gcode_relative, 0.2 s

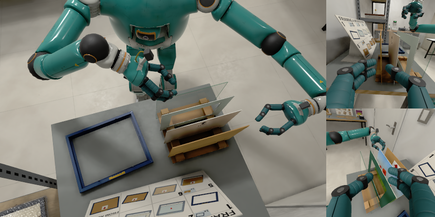R 526 54 292, 23 83 -51, 97 -16 18, 30, tips 0 -24 145, 12 24 146, -12 23 146. L 604 370 155, 24 -95 -19, -97 -24 1, 19, tips 0 19 146, 12 -18 146, -12 -18 146. Camera 852 1 858, -42 4 -91, 6 100 2

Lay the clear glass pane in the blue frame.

T1 G91 G1 X-7.7 Y14.4 Z-7.4 A-4.5 B4.4 C4.7 S30.6
T2 G91 G1 X0.0 Y0.0 Z0.0 A0.0 B0.0 C0.0 S18.9
